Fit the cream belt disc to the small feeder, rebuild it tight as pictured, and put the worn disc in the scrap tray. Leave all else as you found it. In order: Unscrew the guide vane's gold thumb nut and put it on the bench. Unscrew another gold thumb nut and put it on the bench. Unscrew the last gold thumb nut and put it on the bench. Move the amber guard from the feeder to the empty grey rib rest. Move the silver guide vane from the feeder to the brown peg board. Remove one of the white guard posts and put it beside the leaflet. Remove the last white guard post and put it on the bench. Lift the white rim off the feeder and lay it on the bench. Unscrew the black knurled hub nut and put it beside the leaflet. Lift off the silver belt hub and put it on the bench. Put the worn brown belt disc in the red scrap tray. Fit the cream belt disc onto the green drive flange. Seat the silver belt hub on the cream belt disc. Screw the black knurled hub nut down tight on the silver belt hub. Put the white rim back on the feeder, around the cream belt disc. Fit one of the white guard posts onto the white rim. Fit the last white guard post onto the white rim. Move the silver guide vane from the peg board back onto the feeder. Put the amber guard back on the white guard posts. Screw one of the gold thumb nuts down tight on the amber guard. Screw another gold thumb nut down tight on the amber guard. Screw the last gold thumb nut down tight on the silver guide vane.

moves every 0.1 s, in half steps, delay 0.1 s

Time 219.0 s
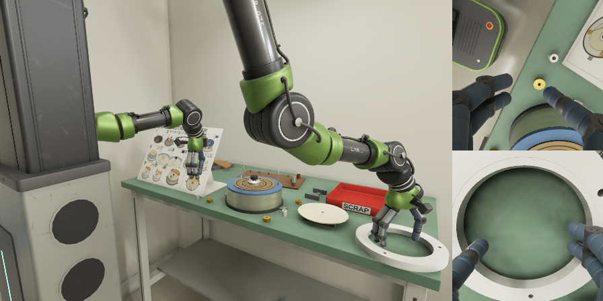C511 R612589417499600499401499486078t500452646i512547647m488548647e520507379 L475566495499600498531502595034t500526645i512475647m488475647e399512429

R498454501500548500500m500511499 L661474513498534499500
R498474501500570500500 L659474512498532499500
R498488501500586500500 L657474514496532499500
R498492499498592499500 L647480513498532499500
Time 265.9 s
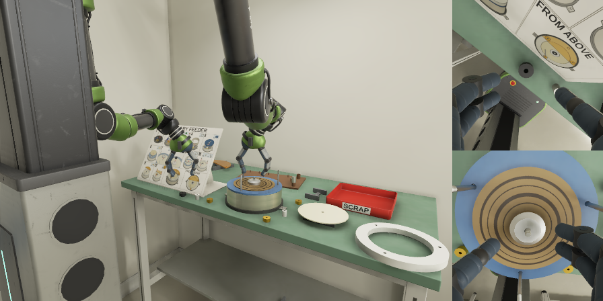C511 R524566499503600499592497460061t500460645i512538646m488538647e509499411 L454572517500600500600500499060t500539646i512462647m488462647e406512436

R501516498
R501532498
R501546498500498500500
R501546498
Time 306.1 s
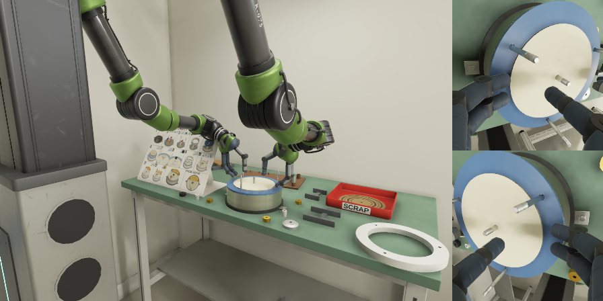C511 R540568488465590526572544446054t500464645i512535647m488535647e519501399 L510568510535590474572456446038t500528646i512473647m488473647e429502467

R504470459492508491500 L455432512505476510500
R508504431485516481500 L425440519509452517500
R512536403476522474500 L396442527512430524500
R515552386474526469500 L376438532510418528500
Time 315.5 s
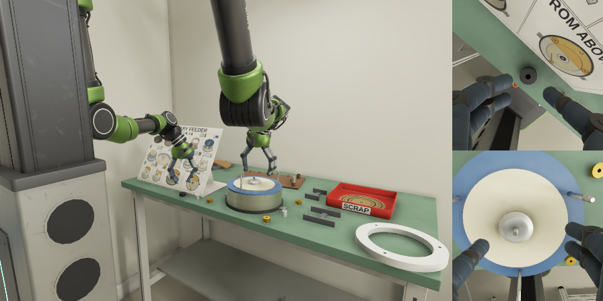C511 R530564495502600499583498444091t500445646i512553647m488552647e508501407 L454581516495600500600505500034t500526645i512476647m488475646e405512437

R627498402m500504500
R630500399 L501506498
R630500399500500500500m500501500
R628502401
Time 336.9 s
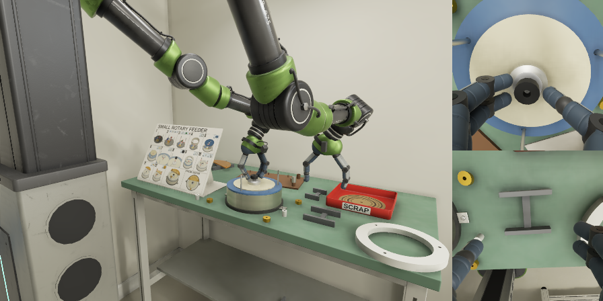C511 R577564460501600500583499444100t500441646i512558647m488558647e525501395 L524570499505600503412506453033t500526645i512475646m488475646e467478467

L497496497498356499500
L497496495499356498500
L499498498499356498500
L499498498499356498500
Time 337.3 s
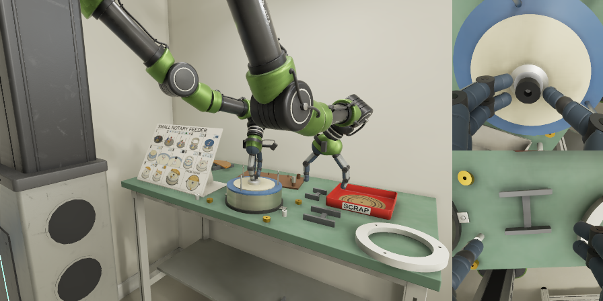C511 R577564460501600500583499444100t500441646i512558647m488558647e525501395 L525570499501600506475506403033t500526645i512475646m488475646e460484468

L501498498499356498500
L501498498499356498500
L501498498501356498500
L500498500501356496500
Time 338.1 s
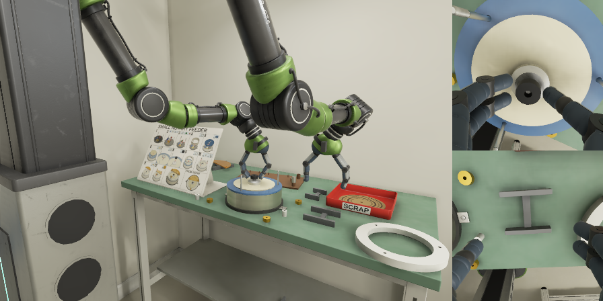C511 R577564460501600500583499444100t500441646i512558647m488558647e525501395 L525570499493600500599507484033t500526645i512475646m488475646e439502456

L502498501503448497500
hold
hold
hold
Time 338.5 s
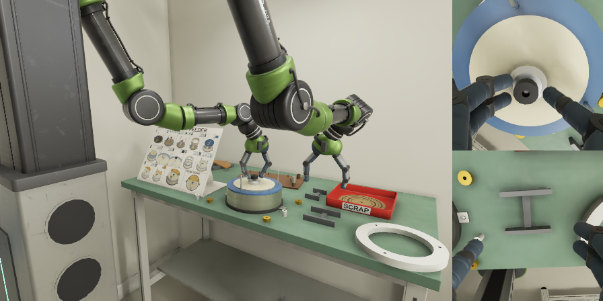C511 R577564460501600500583499444100t500441646i512558647m488558647e525501395 L525570499495600499598505516033t500526645i512475646m488475646e437504453

hold
L496498499t500496500i500505500m500504500
L496498499500502500500
L496498499500504500500
Lt500496500i500505500m500504500
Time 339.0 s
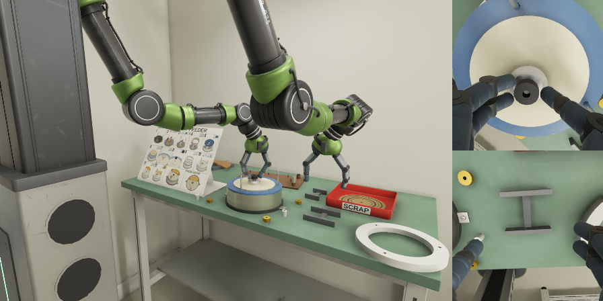C511 R577564460501600500583499444100t500441646i512558647m488558647e525501395 L525570499495600500599505516027t500522645i512479646m488478646e436504452

L498498499500506500500i500505500
L498498499500508500500t500496500i500505500m500504500
L498498499500526500500t500501500i500505500m500504500
L497498497500550500500t500499500i500501500m500501500
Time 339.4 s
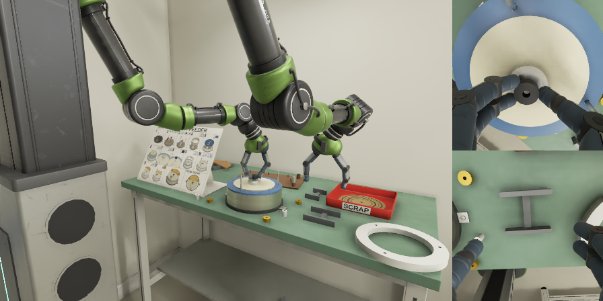C511 R577564460501600500583499444100t500441646i512558647m488558647e525501395 L525570499494600500599506512020t500520645i512483647m488481646e437504453

L497498497500586500500t500495498i500504498m500503499
L497498497500614500500t500490496i500506497m500505498
L497498497498634499500t500489496i500507497
L497498497498640499500m500506498
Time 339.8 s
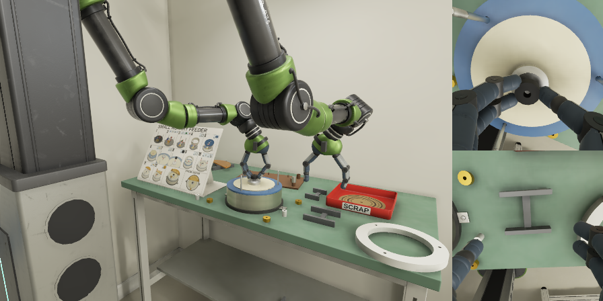C511 R577564460501600500583499444100t500441646i512558647m488558647e525501395 L525570499494600503593507463019t500519645i512485646m488483646e439502456

L497498497498644499500
L495498496498644499500
L495496496498642499500
L494496498498642499500
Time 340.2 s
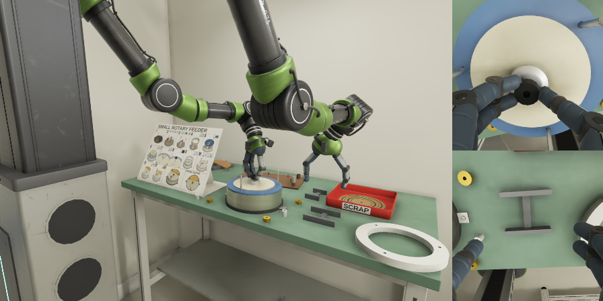C511 R577564460501600500583499444100t500441646i512558647m488558647e525501395 L525570499498600506536507407018t500519644i512485646m488483646e448495463

L494496498498642501500
L494496498498642501500
L494496498499642502500
L494496500499642502500
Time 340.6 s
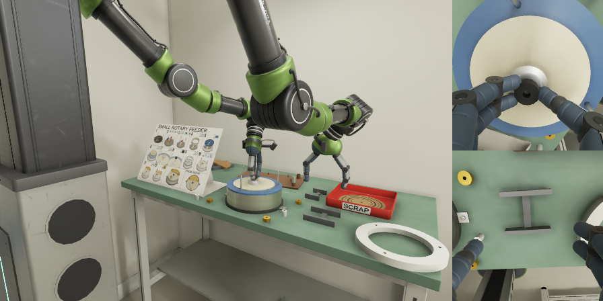C511 R577564460501600500583499444100t500441646i512558647m488558647e525501395 L525570499503600505456506410018t500519644i512485646m488483646e460485468

L494496500499644502500
L493496502499644502500
L494498500499642502500
L493498502500642500500
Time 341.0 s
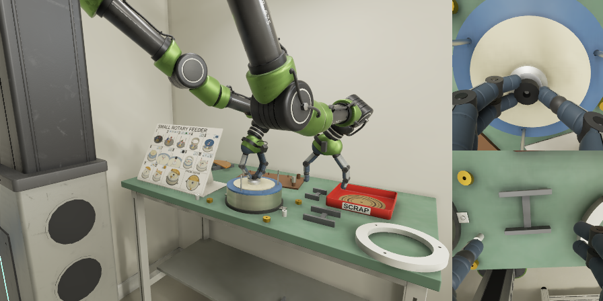C511 R577564460501600500583499444100t500441646i512558647m488558647e525501395 L524570499506600501404506472018t500519644i512485646m488483646e467478467

L493498502502642501500
L493498502502642501500
L496498501502642501500
L498498501502642501500
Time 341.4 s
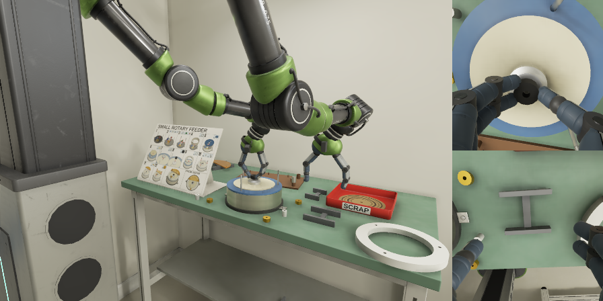C511 R577564460501600500583499444100t500441646i512558647m488558647e525501395 L524570499505600496414506551018t500518644i512484646m488482646e462487459

L498498501502644501500
L498498501502644499500
L498498499502642499500
L498498499502642499500
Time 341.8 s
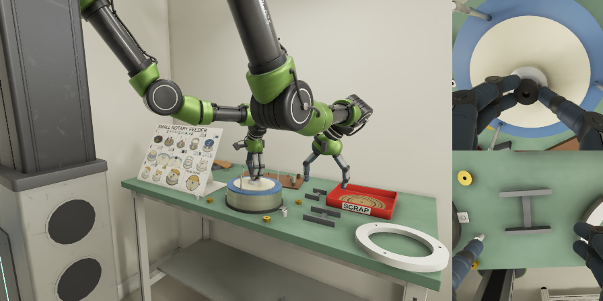C511 R577564460501600500583499444100t500441646i512558647m488558647e525501395 L525570499500600493480507598018t500518644i512484646m488482646e451497453

L500498500502642499500
L500498500501636498500
L500496500501596496500
L498496501501552496500
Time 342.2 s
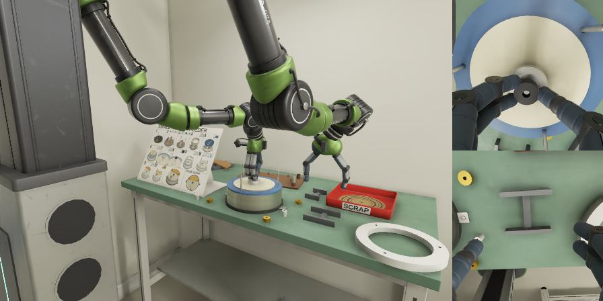C511 R577564460501600500583499444100t500441646i512558647m488558647e525501395 L525570499495600495556507582018t500518644i512484646m488482646e440503450

hold
hold
L498498499
hold
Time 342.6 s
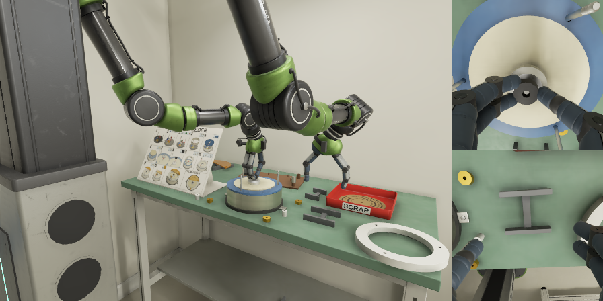C511 R577564460501600500583499444100t500441646i512558647m488558647e525501395 L525570500496600496567505574018t500518644i512484646m488482646e438504450

Lt500496499i500504499m500504499
L498498499500498500500t500501500i500501500m500501500
L496498499500484500500t500501500i500498500m500498500
L496498499500462500500t500502500i500497500m500497500
L496498499500432500500t500503500i500496500m500496500
L496498499500400500500t500504500i500496500m500497500
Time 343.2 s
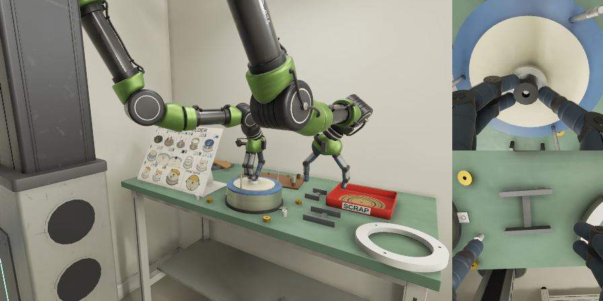C511 R577564460501600500583499444100t500441646i512558647m488558647e525501395 L525570499496600496561505579022t500520645i512482646m488480646e438504450

L496498501500374500500i500495500m500497500
L494498500500362500500t500503500i500496500
L496498501502358501500t500502501i500497500
L496498501501356502500m500499500
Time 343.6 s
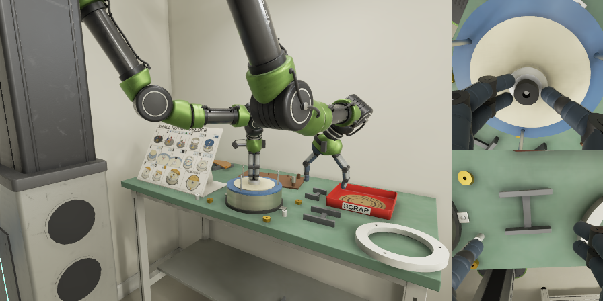C511 R577564460501600500583499444100t500441646i512558647m488558647e525501395 L524570499500600494502506600030t500524645i512477647m488476646e445500451

L496498499501356502500
L494496498499356502500
L492496498499356502500
L492496498499356502500
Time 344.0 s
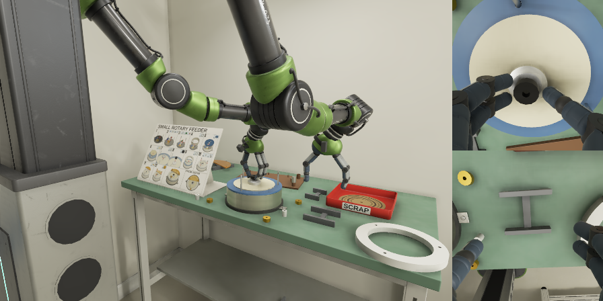C511 R577564460501600500583499444100t500441646i512558647m488558647e525501395 L524570499505600496427506569033t500525646i512476647m488476646e457491456

L495496496499356502500
L495496496498358501500
L495496496498358501500
L495496496498356499500
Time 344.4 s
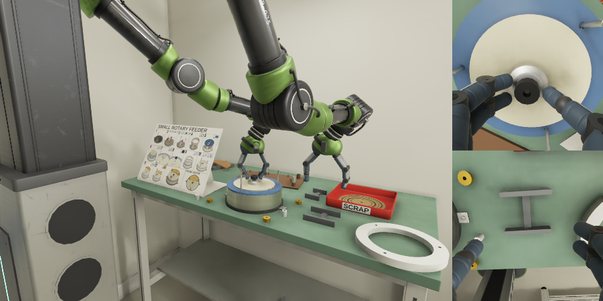C511 R577564460501600500583499444100t500441646i512558647m488558647e525501395 L525570499506600501400506493033t500525646i512476647m488476646e467480464

L495496496498356499500
L495496494498356499500
L497496495499356498500
L497498495499356498500
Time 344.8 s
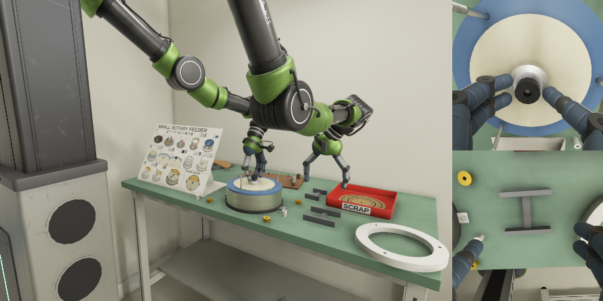C511 R577564460501600500583499444100t500441646i512558647m488558647e525501395 L525570499503600505438506422033t500525646i512476647m488476646e464480469

L499498498499356498500
L499498498499356498500
L500498500499356498500
L501498498499356496500
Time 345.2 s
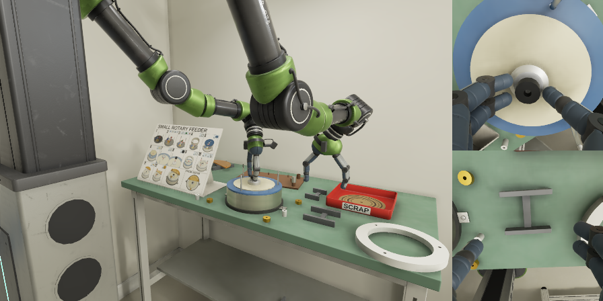C511 R577564460501600500583499444100t500441646i512558647m488558647e525501395 L525570499498600507516507402033t500525646i512476647m488476646e453491466

L500498500499356496500
L498498499501356496500
L499498502501358498500
L499498502502358499500
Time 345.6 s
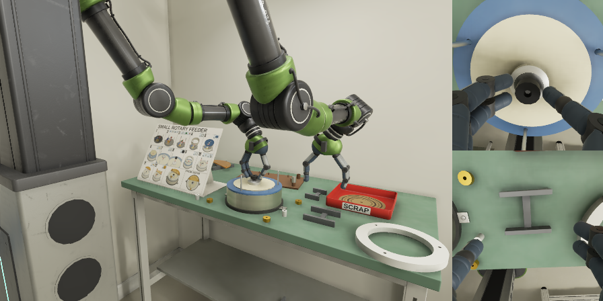C511 R577564460501600500583499444100t500441646i512558647m488558647e525501395 L525570499494600503584507446033t500525646i512476647m488476646e442500459

L502498501503382497500
L502498501504426495500
hold
hold
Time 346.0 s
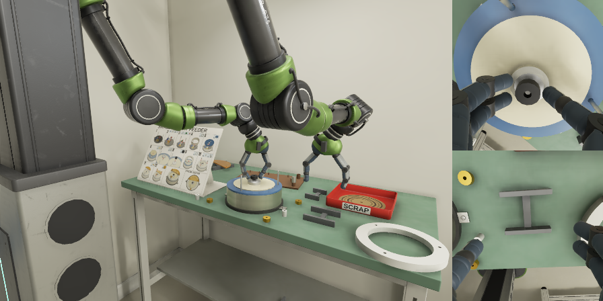C511 R577564460501600500583499444100t500441646i512558647m488558647e525501395 L525570499494600499599506512033t500525646i512476647m488476646e437504453

L496498499500498500500
hold
hold
L498498499500502500500t500495500i500504500m500504500
Li500505500
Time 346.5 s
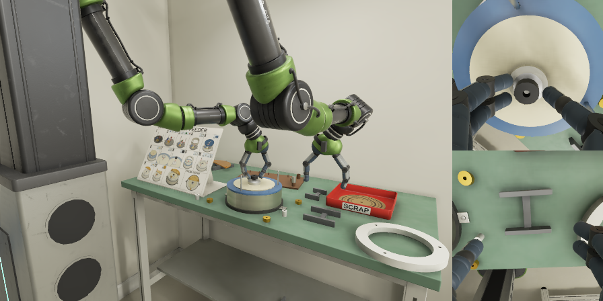C511 R577564460501600500583499444100t500441646i512558647m488558647e525501395 L525570499495600499598505516033t500525646i512476647m488476646e436504452

L498498499500504500500t500495500i500505500m500505500
L498498499500504500500t500495500i500505500m500505500
L498498499500506500500t500495500i500505500m500504500
L496500499500508500500t500499500i500505500m500501500
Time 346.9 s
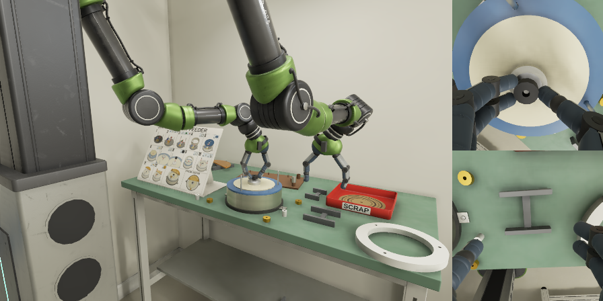C511 R577564460501600500583499444100t500441646i512558647m488558647e525501395 L525570499495600499599506514021t500519646i512482647m488481647e437504453

L496500499500526500500t500498500i500501500
L496500499500550500500t500494498i500503499m500504499
L497500497500586500500t500489496i500506498m500507498
L497500497500614500500t500487495i500507497m500509497
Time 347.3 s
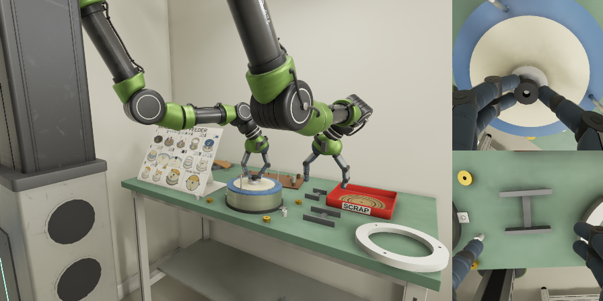C511 R577564460501600500583499444100t500441646i512558647m488558647e525501395 L525570499494600501600506496019t500519646i512483647m488482647e437503453

L495498496500634500500
L495498496498642499500i500507497
L495498496498644499500
L495498496496644499500
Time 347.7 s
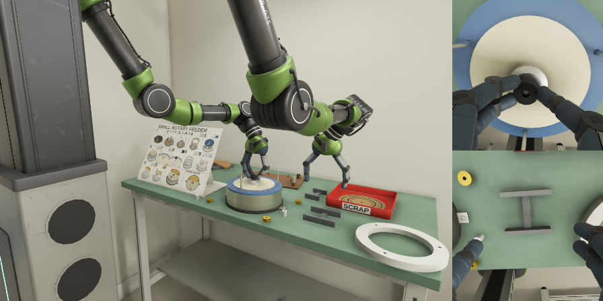C511 R577564460501600500583499444100t500441646i512558647m488558647e525501395 L525570499496600505571507429018t500517645i512484646m488482646e443499459

L494498498498644499500
L494498498498644501500
L494498500498644501500
L494498500499642502500
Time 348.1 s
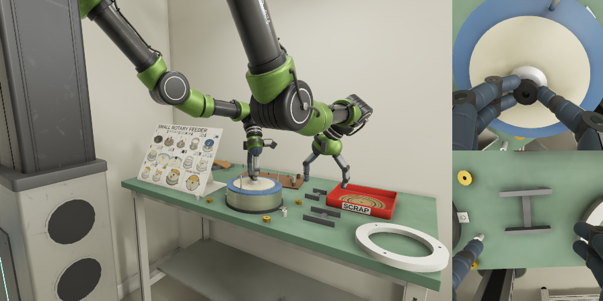C511 R577564460501600500583499444100t500441646i512558647m488558647e525501395 L525570499501600506496506400017t500518645i512484646m488482646e454490466

L492498500499642502500
L491498502499644502500
L491498502499644502500
L493496502501644502500
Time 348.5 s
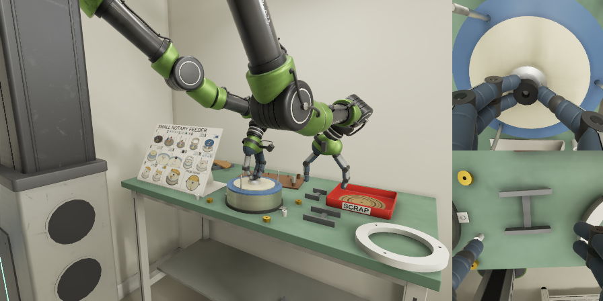C511 R577564460501600500583499444100t500441646i512558647m488558647e525501395 L525570499506600503424506435017t500517645i512484646m488482646e465480469

L493498502502644501500
L495498503502644501500
L495498503502644501500
L497498503504644501500
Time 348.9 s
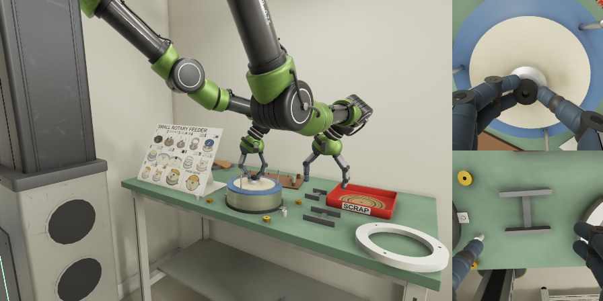C511 R577564460501600500583499444100t500441646i512558647m488558647e525501395 L524570499506600497401507512017t500517645i512484646m488482646e466481464

L497498503504644501500
L499498502504644499500
L499498502502644499500
L499498502502642499500
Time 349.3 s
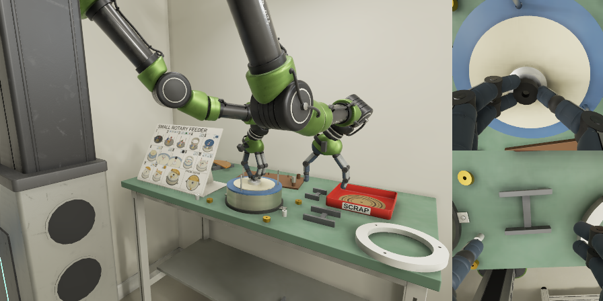C511 R577564460501600500583499444100t500441646i512558647m488558647e525501395 L524570499503600494442507581017t500517645i512484646m488482646e457492456

L500498500502642499500
L500498500502642499500
L498498499502642499500
L498498499502636499500
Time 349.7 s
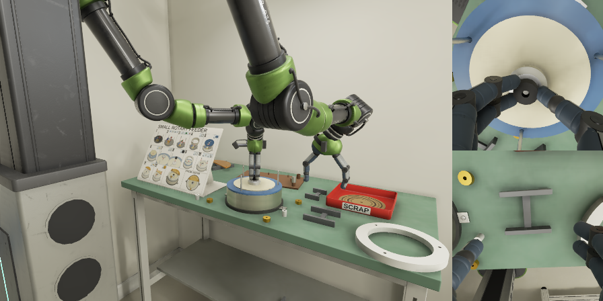C511 R577564460501600500583499444100t500441646i512558647m488558647e525501395 L525570499498600494521507598017t500517645i512484646m488482646e445500451

L498498499501596496500
L498498499501552496500
hold
hold
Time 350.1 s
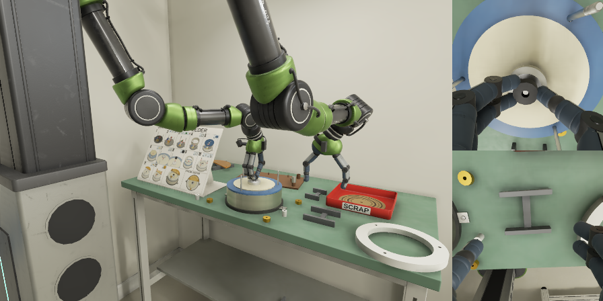C511 R577564460501600500583499444100t500441646i512558647m488558647e525501395 L525570499496600497567505574017t500517645i512484646m488482646e438504450

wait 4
L496496499
hold
hold
Lt500492497i500506498m500507498
L496496499500494500500t500497499i500502499m500502499
L496496499500474500500t500501500i500499500m500499500
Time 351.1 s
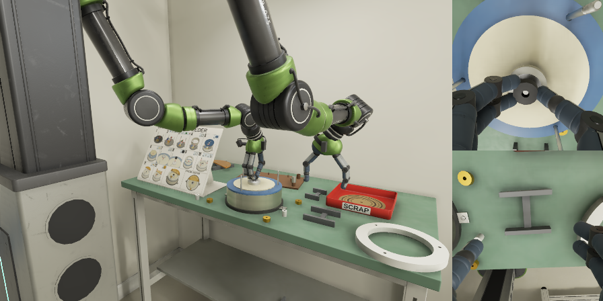C511 R577564460501600500583499444100t500441646i512558647m488558647e525501395 L525570499496600496567505574018t500517645i512484646m488482646e438504450

L496496499500448500500t500502500i500498500m500498500
L496498499499414502500t500503500i500496500m500497500
L496498501500384500500t500504500i500495500m500496500
L496498501500364500500t500506500i500494500m500496500
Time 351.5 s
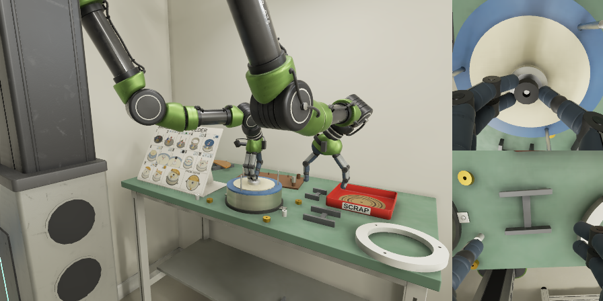C511 R577564460501600500583499444100t500441646i512558647m488558647e525501395 L525570499497600495547506588023t500521646i512481646m488480646e440503450

L496498501502356501500t500506499m500497500
L496498501502354501500t500503500
L496496501501354502500
L494496498501356502500t500499500
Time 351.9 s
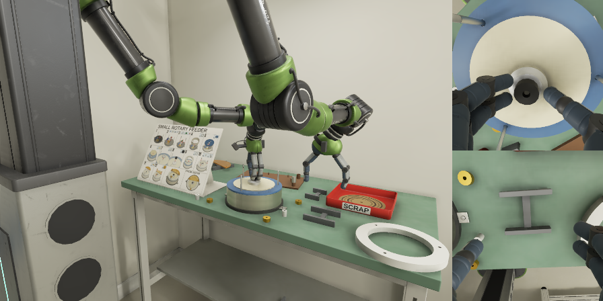C511 R577564460501600500583499444100t500441646i512558647m488558647e525501395 L524570499502600494470506595034t500527645i512476646m488476647e450497452

L494496498499356502500t500499500
L492496498499356502500
L494496498499354502500
L495496496498354501500
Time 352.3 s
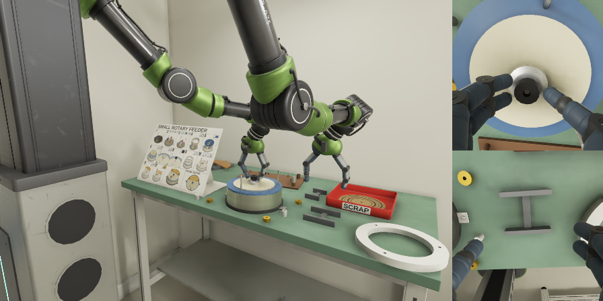C511 R577564460501600500583499444100t500441646i512558647m488558647e525501395 L524570499506600498409506541033t500526645i512475646m488476647e462487459

L495496496498354501500
L493496496498354499500
L495496496498354499500
L495496494498354499500
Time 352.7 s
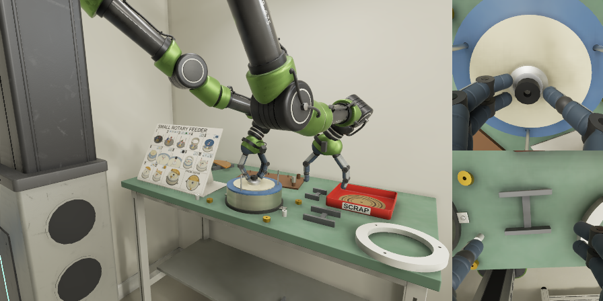C511 R577564460501600500583499444100t500441646i512558647m488558647e525501395 L524570499505600503409506459033t500526645i512475646m488476647e468478467

L497496495498356499500
L497496495499356498500
L499498498499354498500
L499498498499354498500
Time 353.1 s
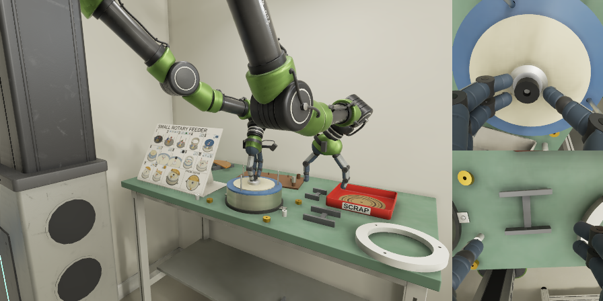C511 R577564460501600500583499444100t500441646i512558647m488558647e525501395 L524570499501600506469506405033t500526645i512475646m488476647e460485468

L501498498499354498500
L501498498499354496500
L500498500499354496500
L499498502501354496500
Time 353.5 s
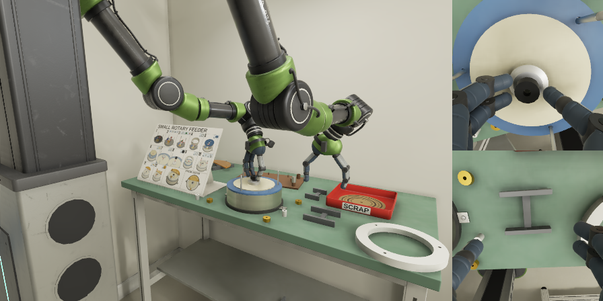C511 R577564460501600500583499444100t500441646i512558647m488558647e525501395 L525570499496600505550507414033t500526645i512475646m488476647e448495463

L499498502501362496500
L500498500501402496500
L502498499501446496500
hold
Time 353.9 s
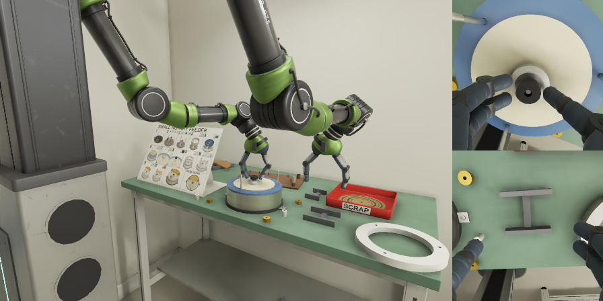C511 R577564460501600500583499444100t500441646i512558647m488558647e525501395 L525570499494600501596506474033t500526645i512475646m488476647e439502456

L500498500
hold
hold
L496498499500502500500t500495500i500504500m500505500
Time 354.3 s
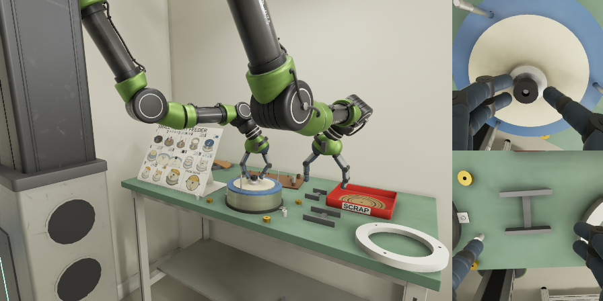C511 R577564460501600500583499444100t500441646i512558647m488558647e525501395 L525570499495600501598505482033t500526645i512475646m488476647e438503455

L496498499500504500500
Lt500495500i500504500m500505500
L498500501500506500500t500495500i500504500m500505500
Lt500495500i500504500m500505500
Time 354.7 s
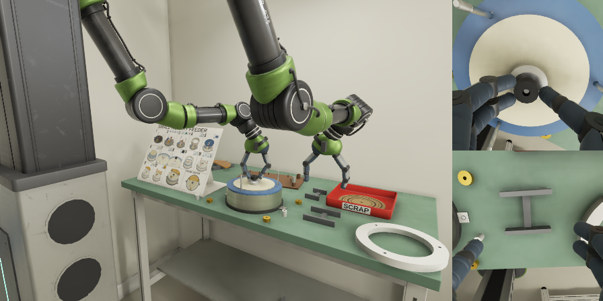C511 R577564460501600500583499444100t500441646i512558647m488558647e525501395 L525570499495600501598506481024t500521645i512479646m488480647e438503455

L496498499500508500500t500501500i500504500m500502500
L496498499500526500500t500501500i500504501m500500499
L496498499500550500500t500496499i500501500m500503499
L496500499500586500500t500489497i500503498m500506498
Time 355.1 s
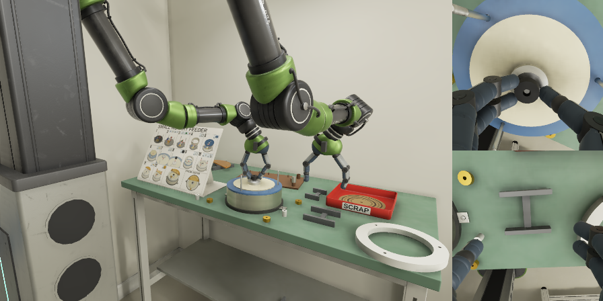C511 R577564460501600500583499444100t500441646i512558647m488558647e525501395 L525570499495600502596506472022t500521646i512482647m488482646e439502455

L497500497500614500500t500485494i500507496m500510497
L495498496500632500500t500485494i500509496
L495498496498640499500t500487495m500509497
L494498498498642499500t500488496m500510497
